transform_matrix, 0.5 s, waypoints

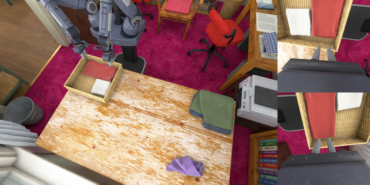R 423 -128 947, 10 0 -100, 100 2 10, 23. L 420 112 944, 9 0 -100, -100 -2 -9, 23. Base. Camera 968 576 1837, -38 -17 -91, -33 94 -4
right matrix: -0.016 0.995 0.097 0.423 1.000 0.016 0.004 -0.128 0.003 0.097 -0.995 0.947; gripper: 0.023
left matrix: 0.017 -0.996 0.089 0.420 -1.000 -0.017 0.004 0.112 -0.003 -0.089 -0.996 0.944; gripper: 0.023
base: 0.000 0.000 0.000

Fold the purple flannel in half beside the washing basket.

right matrix: -0.016 0.995 0.096 0.424 1.000 0.016 0.002 -0.128 0.000 0.096 -0.995 0.947
left matrix: 0.017 -0.996 0.088 0.420 -1.000 -0.017 0.002 0.112 -0.001 -0.088 -0.996 0.943
base: 0.023 0.077 0.000
